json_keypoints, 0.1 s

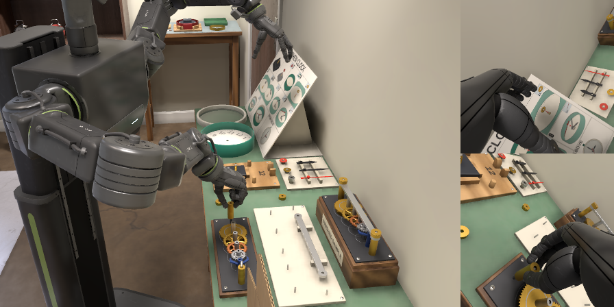R 392 7 75, 0 0 -100, 74 67 0, 9, tips 13 29 104, 20 50 105, 6 50 105, -9 35 51, -18 34 46. L 380 424 313, 0 0 -100, -100 0 0, 81, tips 13 10 103, 18 -89 104, 3 -90 105, -11 -90 102, -24 -88 86. Base. Camera 674 -824 694, -28 83 -48, 95 32 0
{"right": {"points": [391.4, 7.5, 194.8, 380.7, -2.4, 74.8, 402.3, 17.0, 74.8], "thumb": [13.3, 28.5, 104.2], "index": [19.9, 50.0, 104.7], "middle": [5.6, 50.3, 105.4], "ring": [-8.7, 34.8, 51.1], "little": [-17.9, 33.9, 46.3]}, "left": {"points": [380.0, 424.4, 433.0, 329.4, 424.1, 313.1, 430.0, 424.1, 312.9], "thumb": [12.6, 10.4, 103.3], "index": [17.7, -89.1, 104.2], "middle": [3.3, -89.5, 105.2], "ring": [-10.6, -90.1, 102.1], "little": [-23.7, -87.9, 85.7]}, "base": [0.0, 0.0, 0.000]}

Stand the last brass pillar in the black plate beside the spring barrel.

{"right": {"points": [391.0, 7.9, 187.2, 383.7, 1.1, 67.2, 398.6, 14.5, 67.2], "thumb": [13.5, 32.9, 103.1], "index": [19.4, 49.4, 105.0], "middle": [5.4, 47.0, 104.2], "ring": [-8.9, 35.0, 51.0], "little": [-17.1, 33.6, 46.4]}, "left": {"points": [379.8, 424.5, 432.9, 329.4, 424.3, 313.0, 430.0, 424.3, 312.9]}, "base": [0.0, -0.2, 0.000]}
